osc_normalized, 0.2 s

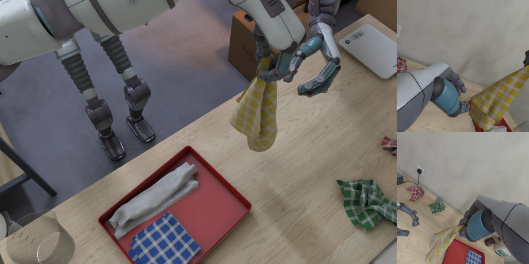R 786 130 1284, 0 0 -100, 100 9 0, 0, tips 19 51 153, 30 62 155, 5 64 155. L 764 293 1092, 6 -91 -41, -100 -7 0, 25, tips 22 -35 153, 30 -81 155, 6 -81 154. Base. Camera 1067 -233 1790, -41 29 -87, 58 81 0

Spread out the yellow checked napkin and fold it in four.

[0.000, 0.000, 0.000, 0.000, 0.000, 0.000, 1.00, 0.000, 0.000, 0.000, 0.000, 0.000, 0.000, 0.000, 0.000, 0.000, 0.000, 0.000, 0.000, 0.000, 0.000, 0.000, 0.58, 0.000, 0.000, 0.000, 0.000, 0.000, 0.000, 0.000, 0.000, 0.000, 0.000, 0.000, 0.000]
